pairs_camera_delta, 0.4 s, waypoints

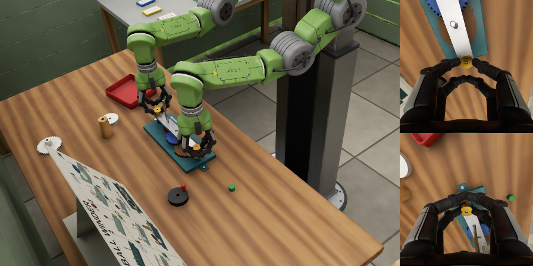R -143 -88 1410, 10 74 67, 96 -26 14, 0, tips 19 -6 142, 18 4 141, -18 17 146, -18 -17 146. L -4 51 1235, 10 74 67, 95 -26 15, 18, tips 19 16 147, 18 -18 146, -18 -5 143, -18 6 143. Base. Camera 1780, -10 -74 -67

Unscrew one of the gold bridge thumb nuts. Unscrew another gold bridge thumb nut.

R: position x=-12 y=+8 z=-8 rotation rx=-5.9 ry=-41.8 rz=-37.5 grip=+8 thumb thumb_x=+0 thumb_y=-8 thumb_z=+3 index index_x=+0 index_y=+10 index_z=+4 middle middle_x=+0 middle_y=-5 middle_z=-2 ring ring_x=+0 ring_y=+6 ring_z=-1 | L: position x=+11 y=-9 z=+8 rotation rx=-5.5 ry=-41.7 rz=-37.7 grip=-15 thumb thumb_x=+0 thumb_y=-13 thumb_z=-5 index index_x=+0 index_y=+16 index_z=-6 middle middle_x=+0 middle_y=+4 middle_z=-2 ring ring_x=+0 ring_y=-4 ring_z=-2 | base forward=+0 left=+0 turn_left=+0.0
